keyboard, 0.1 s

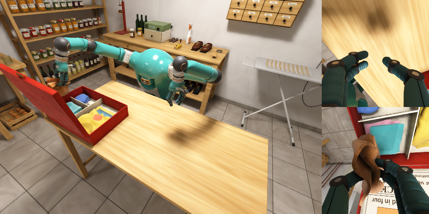R -579 492 791, -30 94 -16, 79 16 -59, 4, tips 0 -17 145, 12 5 145, -12 3 146. L 105 520 683, 0 100 1, -87 1 -49, 28, tips 0 23 145, 12 -22 147, -12 -22 147. Base. Camera 714, 3 63 78, 100 -5 0

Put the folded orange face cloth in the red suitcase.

R> a4 f5 s1 i1 x4 L> x1
